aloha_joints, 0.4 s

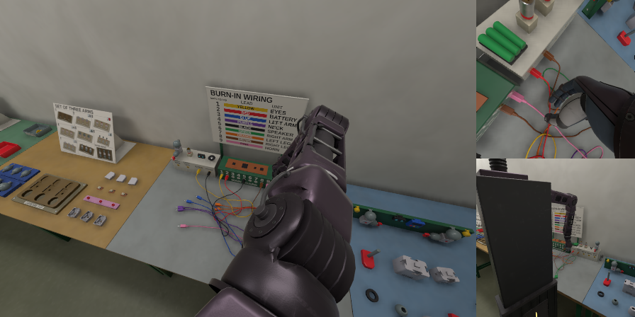R joints 39 87 -112 81 -73 20 -26, 183 -541 93, 56 8 -82, -81 -14 -57, 19, tips 12 23 105, 20 55 105, 6 55 105, -8 33 56, -18 33 50. Torso joints 831. Base. Head -60 46. Camera 89 -74 793, 35 -60 -72, -87 -50 0
[0.675, 1.517, -1.959, 1.405, -1.277, 0.344, -0.455, 0.24, 0.012, 0.023, 0.105, 0.020, 0.055, 0.105, 0.006, 0.055, 0.105, -0.008, 0.033, 0.056, -0.018, 0.033, 0.050, 0.831, 0.000, 0.000, 0.000, -1.046, 0.804]

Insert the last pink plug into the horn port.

[0.699, 1.611, -1.951, 1.625, -1.668, 0.362, -0.077, 0.24, 0.012, 0.023, 0.105, 0.021, 0.056, 0.105, 0.006, 0.055, 0.105, -0.008, 0.034, 0.055, -0.017, 0.033, 0.049, 0.830, 0.000, 0.000, 0.000, -1.044, 0.805]
